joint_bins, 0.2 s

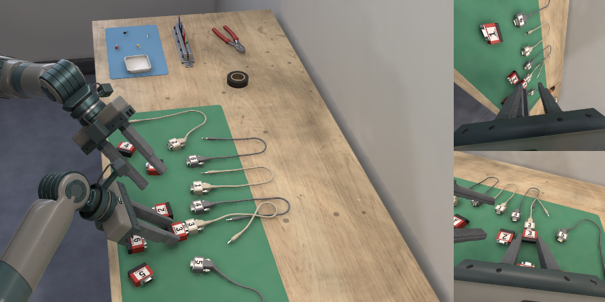R joints 52 26 -53 99 -155 77 44, 787 -119 20, 71 12 -70, 17 -99 0, 39. L joints 59 18 -52 97 -138 70 133, 764 -36 104, 59 -48 -64, 70 -8 71, 47. Torso joints 667. Camera 712 -878 908, 18 73 -66, 98 -21 4

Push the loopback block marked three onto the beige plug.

128 128 128 128 128 128 128 57 128 128 128 127 128 128 128 93 128
